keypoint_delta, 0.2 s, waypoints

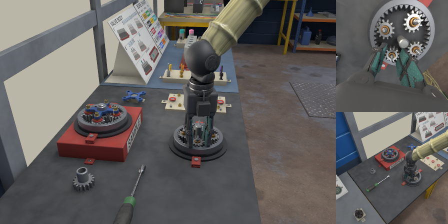R 85 458 704, -1 100 0, 99 1 11, 35. Base. Camera 509, 0 47 88, 100 0 0

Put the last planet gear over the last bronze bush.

R500501500492499499508500501 B500500500
